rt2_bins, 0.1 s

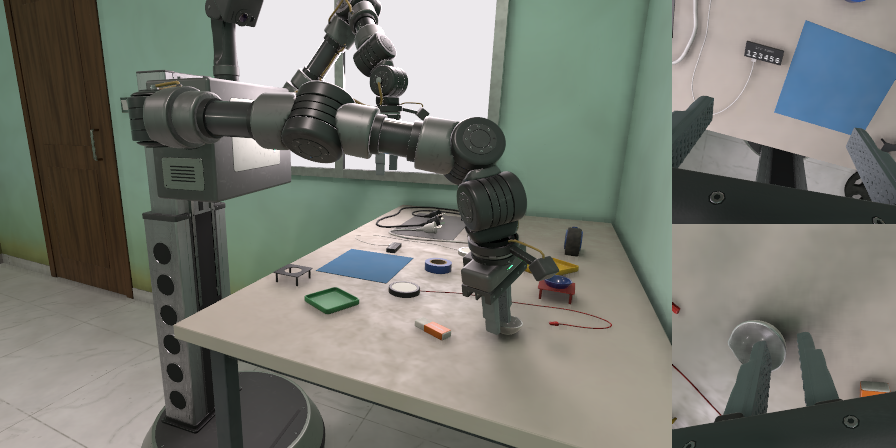R 734 -256 830, 12 25 -96, -42 -86 -28, 23. L 441 114 1027, 0 0 -100, 0 -100 0, 110. Base. Camera 731 -923 1140, -37 90 -24, 92 38 0

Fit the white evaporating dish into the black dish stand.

0 128 128 128 128 128 128 213 128 128 128 128 128 128 0 128 128 128
